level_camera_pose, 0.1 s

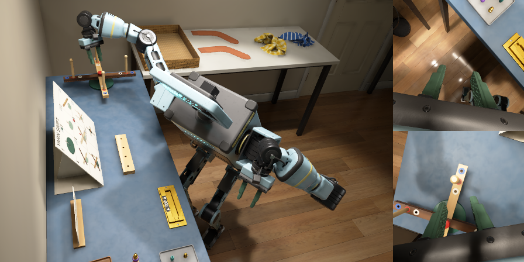R -412 929 1556, 23 96 -19, -66 1 -75, 40. L 291 954 749, -20 94 -28, -80 0 60, 44. Base. Camera 1147, 8 65 75, 99 -12 0
R397732639523596481434501425040 L573739437480594472420500560044 B500500500

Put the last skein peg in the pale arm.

done
